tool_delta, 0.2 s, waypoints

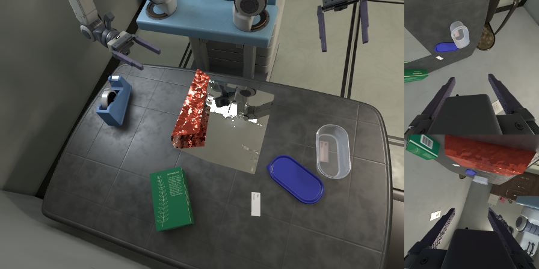R -265 601 539, 84 12 -54, 50 22 84, 80. L 297 528 461, 4 43 -90, 92 -36 -13, 80. Camera 830, -13 91 39, 99 14 0

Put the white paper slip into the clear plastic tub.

R522505503 L519492510
